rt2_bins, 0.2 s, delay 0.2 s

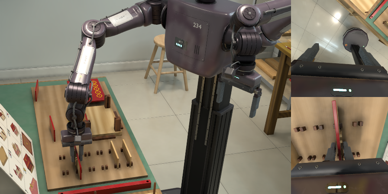R 571 -154 45, 0 0 -100, 86 -51 0, 20. L 361 364 424, 0 0 -100, 0 -100 0, 110. Base. Camera 1466 938 1103, -67 -57 -48, -67 74 6

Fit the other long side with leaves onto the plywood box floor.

0 128 128 128 128 128 128 255 128 128 128 128 128 128 0 128 128 128
